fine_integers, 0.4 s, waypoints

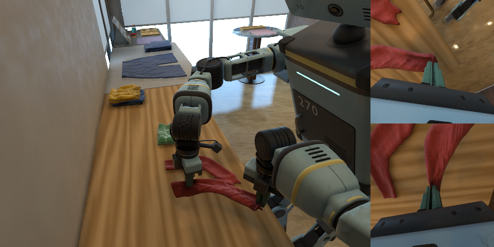R 541 10 894, 0 0 -100, -5 100 0, 3. L 361 141 898, 0 0 -100, -59 81 0, 3. Base. Camera 652 506 1445, -18 -82 -55, -97 24 -4
54077,1023,89423,-855,31362,-71,288,36099,14124,89829,-9710,29857,-24,349,0,0,0

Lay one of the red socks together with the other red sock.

53954,255,90029,-759,31424,-178,334,36200,13462,90413,-9639,29899,4,360,2,9,0
